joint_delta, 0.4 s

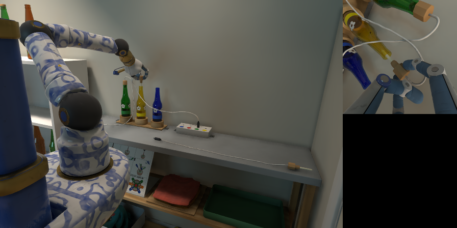R joints -78 52 -92 108 93 40 -54, 645 143 263, 78 5 -62, 62 6 78, 26, tips 0 28 102, 17 5 144, -16 4 144. Torso joints 464. Base. Camera -408 -462 424, 89 36 -28, 38 -92 2

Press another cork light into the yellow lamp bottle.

R504502514509516494485486t500500499i470496483m530497483 B500500500
